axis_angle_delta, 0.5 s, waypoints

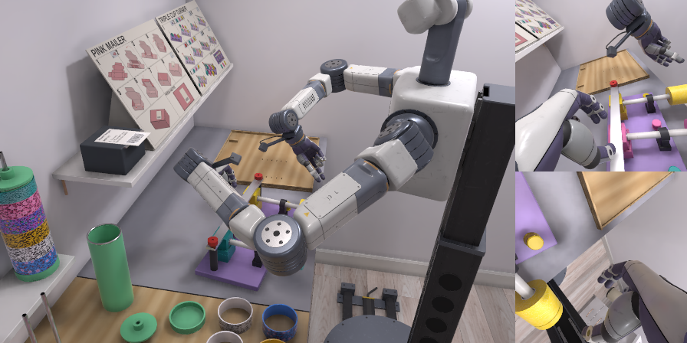R 334 -66 152, -72 29 -63, 10 -86 -50, 72, tips 15 3 125, 24 90 125, 6 90 125, -10 40 66, -21 39 60. L 512 203 201, -24 -30 -92, -42 89 -18, 40, tips 15 -19 124, 24 -74 125, 6 -74 125, -10 -40 66, -21 -39 60. Base. Camera 4 1099 861, 37 -78 -50, -90 -43 1

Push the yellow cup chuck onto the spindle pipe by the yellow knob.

right position: -0.1 0.0 0.0; gripper: 7.2; thumb: 0.0 0.0 0.0; index: 0.0 0.0 0.0; middle: 0.0 0.0 0.0; ring: 0.0 0.0 0.0; little: 0.1 0.0 -0.1
left position: 0.0 0.0 0.0; gripper: 4.0; thumb: 0.0 0.0 0.0; index: 0.0 0.0 0.0; middle: 0.0 0.0 0.0; ring: 0.0 0.0 0.0; little: -0.1 0.0 -0.1
base: 0.0 0.0 0.0
